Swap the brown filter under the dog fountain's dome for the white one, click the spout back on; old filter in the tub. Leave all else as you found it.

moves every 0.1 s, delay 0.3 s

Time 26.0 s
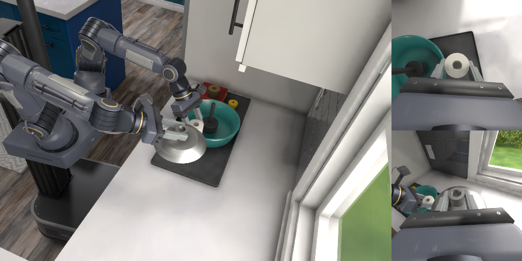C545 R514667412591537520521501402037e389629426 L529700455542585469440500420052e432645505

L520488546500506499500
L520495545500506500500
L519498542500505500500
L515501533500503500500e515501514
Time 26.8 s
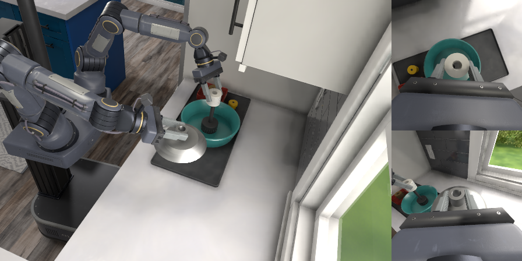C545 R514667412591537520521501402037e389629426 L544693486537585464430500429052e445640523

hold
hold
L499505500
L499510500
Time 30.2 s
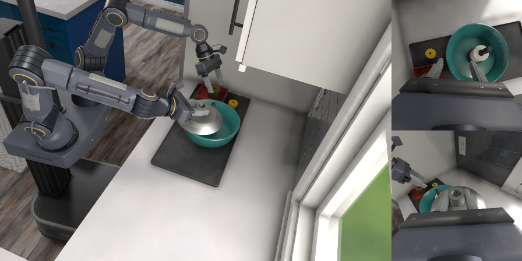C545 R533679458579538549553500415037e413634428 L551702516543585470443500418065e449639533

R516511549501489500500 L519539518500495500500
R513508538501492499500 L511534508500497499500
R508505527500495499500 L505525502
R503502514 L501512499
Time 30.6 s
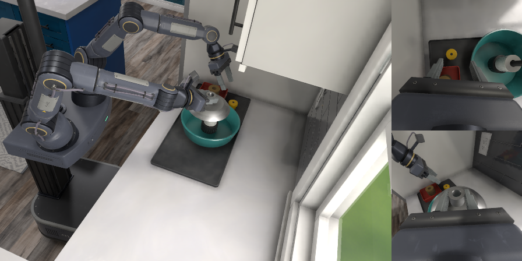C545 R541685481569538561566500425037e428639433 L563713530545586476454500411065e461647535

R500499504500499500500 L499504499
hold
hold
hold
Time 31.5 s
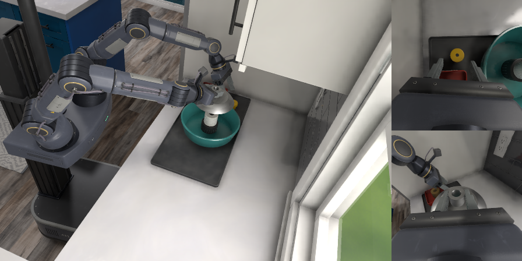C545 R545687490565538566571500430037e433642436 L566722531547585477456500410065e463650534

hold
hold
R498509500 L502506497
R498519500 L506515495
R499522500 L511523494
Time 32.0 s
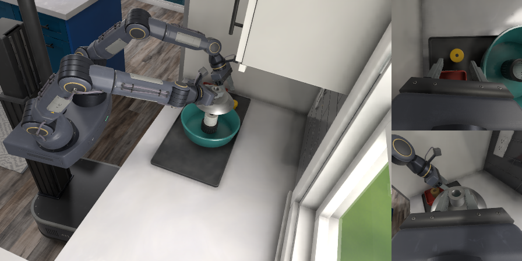C545 R545687490565538566571500430037e433642436 L566722531547585477456500410065e463650534

R499518500 L513525494
R499517500 L511520494
R498518500 L507515496
R498523499 L503507498500500500500
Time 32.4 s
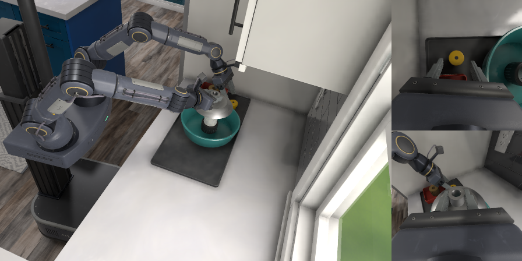C545 R545695490565538566571500430037e435645433 L569729529546586477456500410065e468656533

R498526500 L500502499
R499522500
R499514500
R498506500
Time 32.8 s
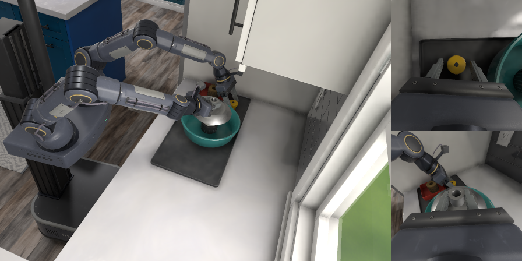C545 R545704490565538566571500430037e439649429 L573735527546586477456500410065e471659533

hold
hold
R499501500500500500518 L499499501500500500460
L499499500500500500460
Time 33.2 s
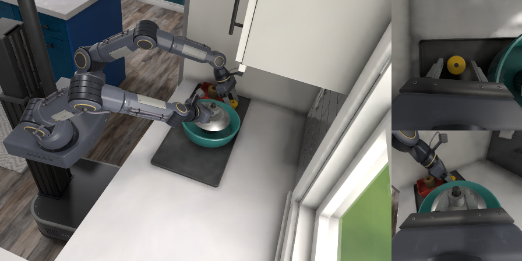C545 R545709490565537566571500430037e440651427 L573735527546586477456500410065e471659532

L499500500500500500460
hold
L499499500500500500460
L499498500500500500460
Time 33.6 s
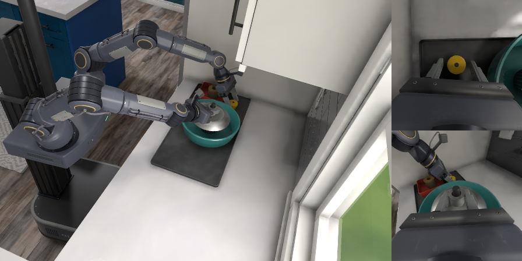C545 R545710490565537566571500430045e441652427 L573735527546586477456500410065e471659532

L499498500500500500490
L499499501500500500490
L499499501500500500490
L499499500
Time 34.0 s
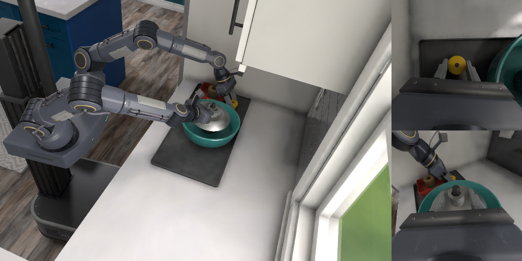C545 R545710490565537566571500430055e441652427 L573735527546586477456500410042e471660532

hold
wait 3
R491494493 L498489500
R482489484 L497477499
R473482473 L496462496
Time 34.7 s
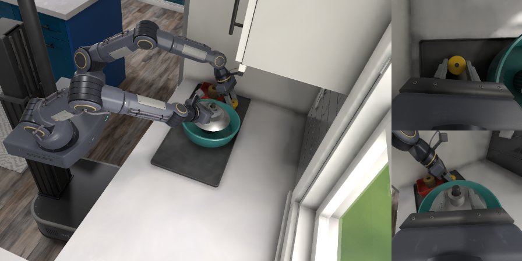C545 R545710490565537566571500430055e441652427 L573735527546586477456500410042e471660532

R468479467500500500520 L495454495e490490496
R467475467 L493451491500501500500e489490495
R468474469 L490452487500503500500
R475478476 L485456480500505500500
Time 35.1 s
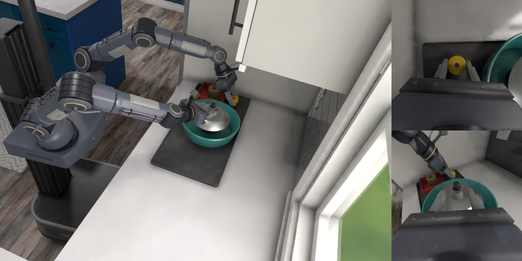C545 R537704482565537566571500430055e429645422 L572724526546586477456500410042e467655532

R482484483 L480459474500506500500
R491492492 L476467468500508499500
R496497498 L473475464500509500500
L471484460500511500500
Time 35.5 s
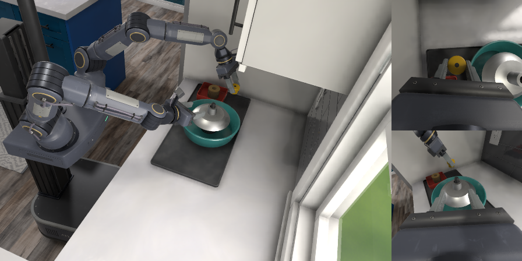C545 R525695470565537566571500430055e416638421 L567704519545586475451500413042e461649530

L470490459500511500500
L470495459500511500500
L471499462500510500500
L477503471500507500500
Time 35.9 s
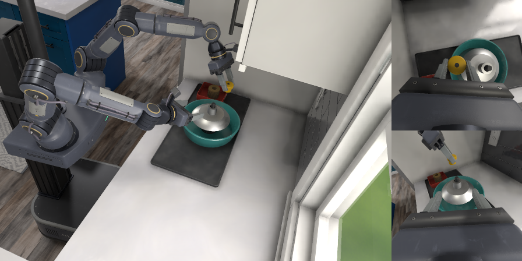C545 R523694468565537566571500430075e415638421 L556695503541585469439500421042e452643527

L484504480
L492503491499501501500
hold
hold
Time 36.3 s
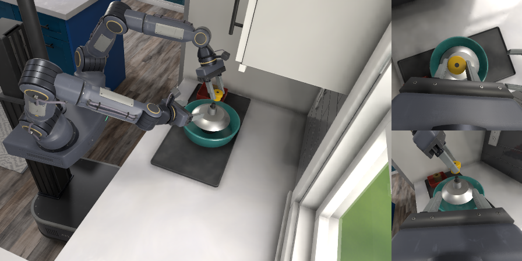C545 R523694468565537566571500430075e415638421 L545695489537586464430501429042e445640524

hold
R499499501 L499499500
hold
hold
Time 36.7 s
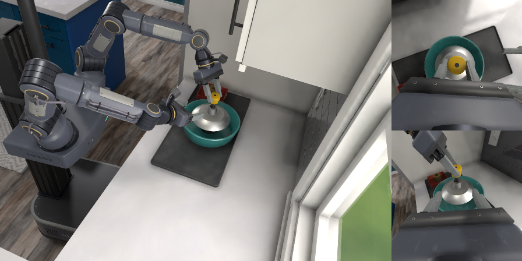C545 R523694468565537566571500430075e415638421 L544696487536586463430499429042e445640524

R499499502
hold
hold
hold
L499504502
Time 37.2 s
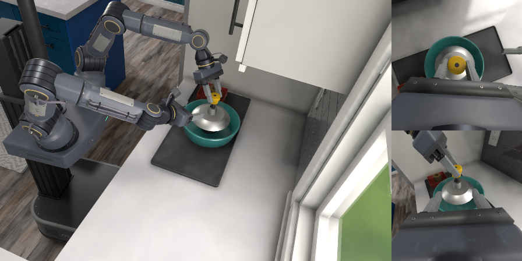C545 R523694469565537566571500430075e415638421 L544696487536586463430499429042e445640524

L499510502
L499512502e501503495
L499511501
L499511500
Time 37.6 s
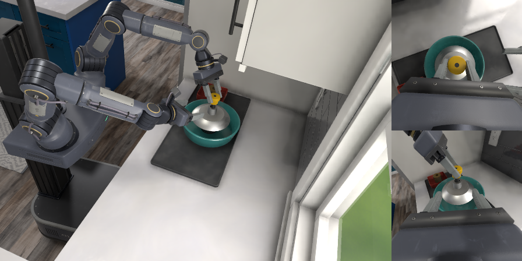C545 R523694469565537566571500430075e415638421 L544698487536586463430499429042e446641524

L499512501
L499512501
L499517501
L498522501
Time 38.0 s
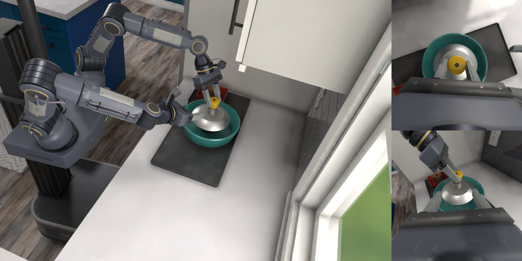C545 R523694469565537566571500430075e415637421 L544702487537585463430500429042e446641522

L498522501502500502490
L498511501502500502490
L498499501502500502490
L499491501501500502500
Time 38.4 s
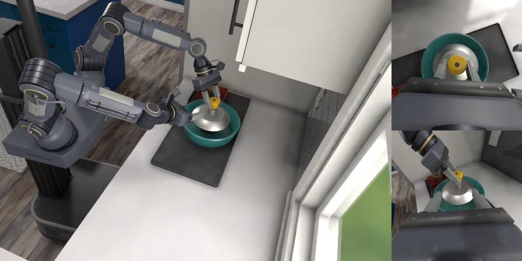C545 R523694469565537566571500430075e415638421 L544705487539584463430500429043e446641522

L499484501
R498498501 L499483500
hold
hold
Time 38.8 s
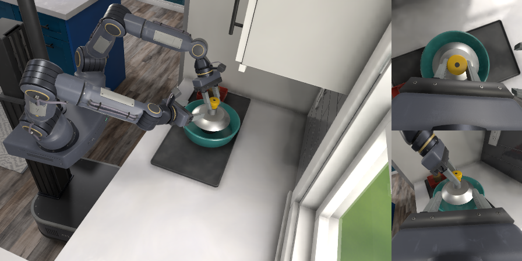C545 R524694469565537566571500430075e415638421 L544705487536586465430500429042e446642522

hold
L499499501500500500500
L498499501
hold
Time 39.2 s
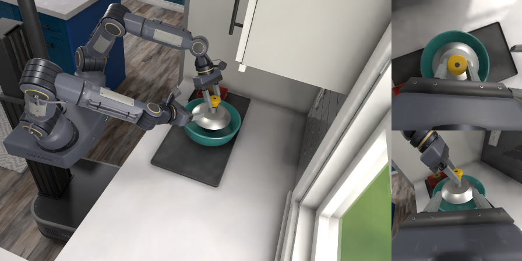C545 R524694469565537566571500430075e415637421 L544703487536586464430500429042e446642522

hold
hold
hold
hold
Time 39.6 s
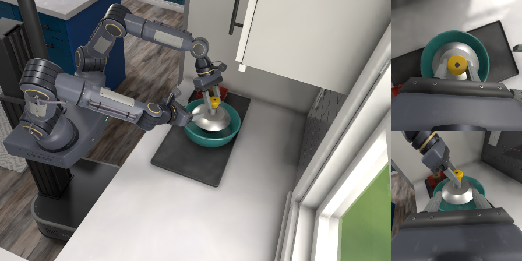C545 R524694469565537566571500430075e415637421 L544704487535587465430500429042e446642522

L498494501499500499520
hold
hold
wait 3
L497497503
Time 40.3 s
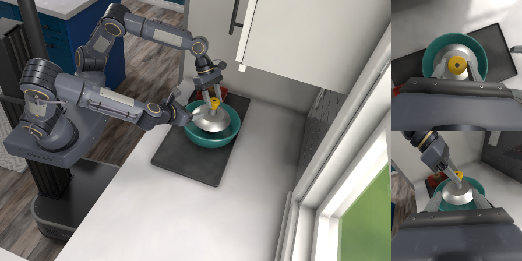C545 R523693469565537566571500430075e415637421 L544701487537586464430500429062e446641522

L493483507500500499500
L488470513
L483460517
L480458518500500501518
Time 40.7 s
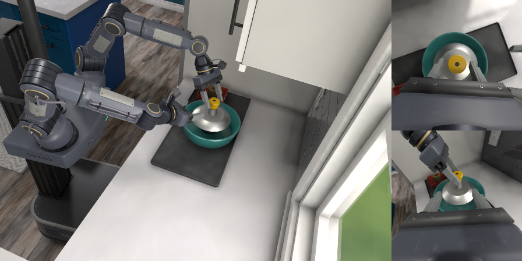C545 R524694469565537566571500430075e415638421 L544701488536586464430500429062e444640523

L480456520
L483462518500500500500
L487471513
L491481508
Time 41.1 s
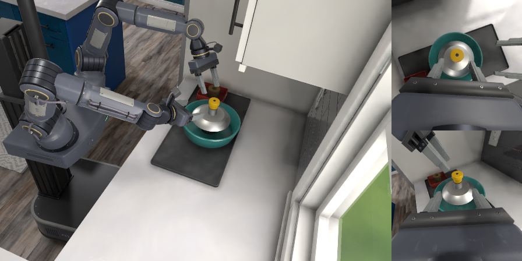C545 R524694469565537566571500430075e415638421 L537684494537586464430500429062e436633530

hold
L498497501
hold
hold
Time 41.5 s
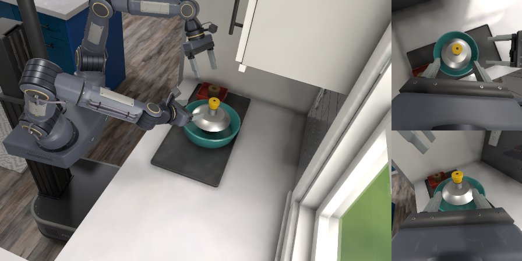C545 R524694469565537566571500430075e415638421 L532673499537585464430500429080e433631534

hold
hold
L499500501
hold
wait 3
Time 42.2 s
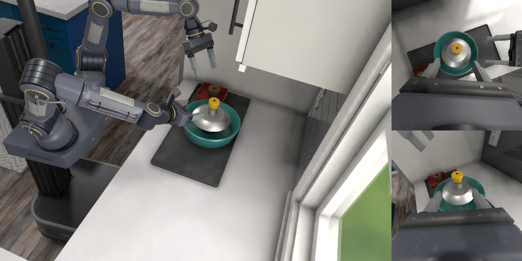C545 R524694469565537566571500430075e415638421 L532673499537586464430500429080e433631534

hold
hold
hold
hold
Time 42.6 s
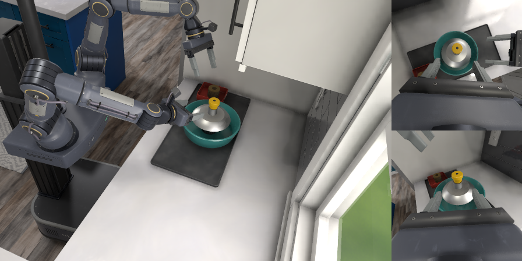C545 R524694469565537566571500430075e415638421 L532673499537586464430500429080e433631534

hold
hold
hold
hold
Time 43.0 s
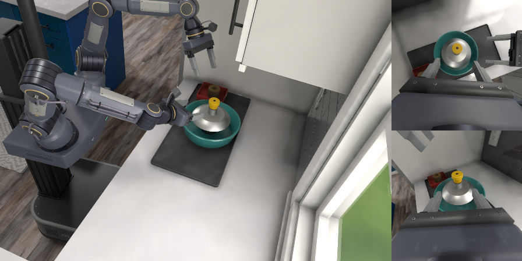C545 R524694469565537566571500430075e415638421 L532673499537586464430500429080e433631534

done
